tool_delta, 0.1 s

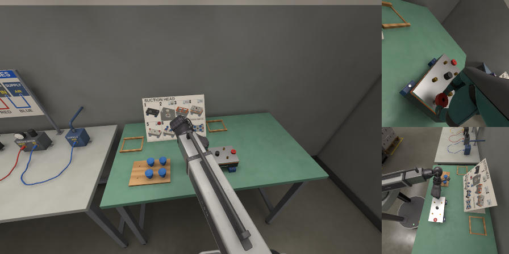R 56 643 562, 1 99 -14, 99 1 13, 6, tips 15 27 122, 15 65 122, 7 32 70, -8 29 64, -17 32 56. Base. Camera 1612, 0 63 77, 100 0 0

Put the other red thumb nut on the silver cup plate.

R500500501500502500494t501511497i502490498m500500500r500500499l500500501 B500500500
